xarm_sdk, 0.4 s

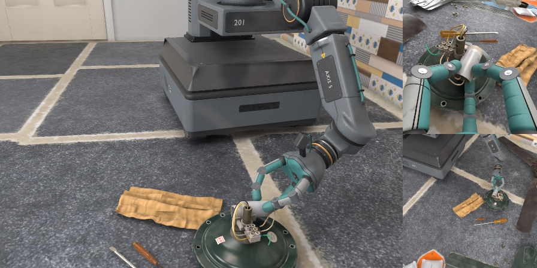R 695 -187 104, 23 -88 -41, -94 -10 -32, 23, tips 0 -23 145, 10 6 142, -20 11 145. Camera 1191 -452 527, -86 24 -45, 27 96 1
arm.set_servo_cartesian([695.4, -186.9, 103.6, -141.8, -58.9, -118.2])
arm.set_gripper_position(135)
arm.move_thumb(0.0, -23.3, 145.5)
arm.move_index(10.4, 5.5, 142.1)
arm.move_middle(-20.1, 11.1, 145.4)

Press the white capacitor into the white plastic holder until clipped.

arm.set_servo_cartesian([696.5, -187.1, 98.5, -153.0, -61.6, -106.6])
arm.set_gripper_position(45)
arm.move_thumb(-1.0, 0.1, 133.1)
arm.move_index(9.4, 3.5, 142.0)
arm.move_middle(2.1, -13.9, 126.6)
